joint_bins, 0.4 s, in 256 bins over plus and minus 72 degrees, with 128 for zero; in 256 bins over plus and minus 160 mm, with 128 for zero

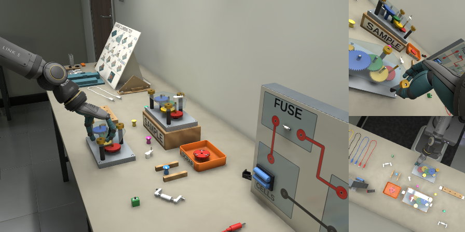R joints -36 0 -34 126 -37 24 54, 470 -21 887, 0 0 -100, 92 -38 0, 29, tips 13 18 105, 18 60 105, 3 60 105. Torso joints 443. Base. Camera 315 -887 1321, 38 84 -40, 91 -41 -1

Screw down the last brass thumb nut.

128 128 128 128 129 128 125 71 127 132 129 128 125 128 128 125 128 128 128 128 128
